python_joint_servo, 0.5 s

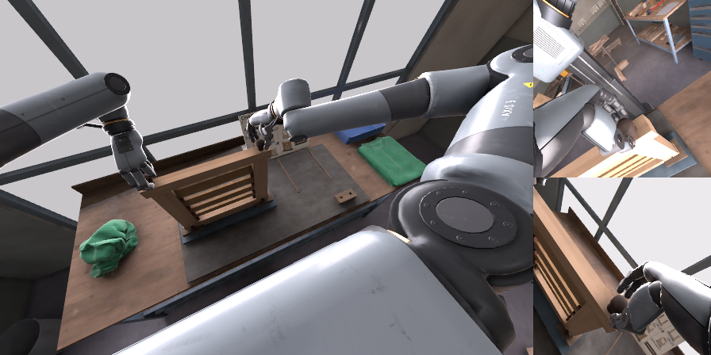R joints 74 89 -89 131 54 -41 55, 538 -193 441, 0 0 -100, 93 38 1, 39, tips 17 18 123, 26 74 125, 6 75 124, -13 40 65. L joints 82 50 -78 81 122 -108 -128, 533 176 441, 0 -1 -100, 100 2 0, 39, tips 17 -19 124, 26 -74 125, 6 -74 124, -13 -40 66. Torso joints 927. Base. Head -24 55. Camera 116 -30 871, 52 -23 -82, -41 -91 0
right.servo_j([1.293, 1.558, -1.548, 2.293, 0.942, -0.716, 0.963])
right.gripper.move(0.039)
right.move_thumb(0.017, 0.018, 0.123)
right.move_index(0.026, 0.074, 0.125)
right.move_middle(0.006, 0.075, 0.124)
right.move_ring(-0.013, 0.040, 0.065)
left.servo_j([1.431, 0.875, -1.355, 1.420, 2.132, -1.886, -2.242])
left.gripper.move(0.039)
left.move_thumb(0.017, -0.019, 0.124)
left.move_index(0.026, -0.074, 0.125)
left.move_middle(0.006, -0.074, 0.124)
left.move_ring(-0.013, -0.040, 0.066)
torso.move(0.927)
base.move(0.000, 0.000, 0.000)
head.move(-0.418, 0.960)

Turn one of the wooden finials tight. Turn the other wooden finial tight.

right.servo_j([1.363, 1.563, -1.565, 2.221, 1.378, -0.580, 0.325])
right.gripper.move(0.038)
right.move_thumb(0.017, 0.019, 0.123)
right.move_index(0.026, 0.073, 0.125)
right.move_middle(0.006, 0.074, 0.124)
right.move_ring(-0.013, 0.040, 0.066)
left.servo_j([1.368, 1.086, -1.318, 1.544, 2.289, -1.501, -1.656])
left.gripper.move(0.038)
torso.move(0.928)
